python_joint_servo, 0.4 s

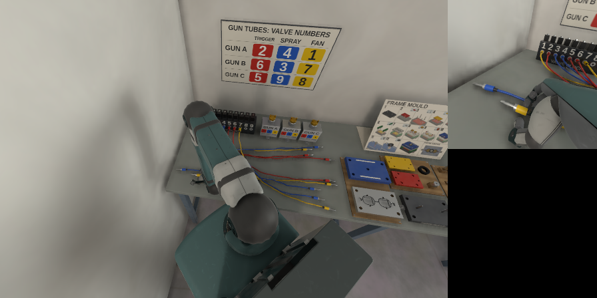R joints 11 81 121 -68 44, 466 -45 -2, 36 36 -86, 71 -71 0, 13, tips 17 27 106, 17 67 108, 6 43 74. Torso joints 832. Base. Head -37 55. Camera -2 130 953, 46 -34 -82, -60 -80 0
arm.servo_j([0.193, 1.411, 2.104, -1.190, 0.775])
arm.gripper.move(0.013)
arm.move_thumb(0.017, 0.027, 0.106)
arm.move_index(0.017, 0.067, 0.108)
arm.move_middle(0.006, 0.043, 0.074)
torso.move(0.832)
base.move(0.000, 0.000, 0.000)
head.move(-0.638, 0.961)

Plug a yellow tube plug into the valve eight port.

arm.servo_j([0.193, 1.412, 2.102, -1.186, 0.777])
arm.gripper.move(0.005)
arm.move_thumb(0.018, 0.032, 0.107)
arm.move_index(0.018, 0.060, 0.108)
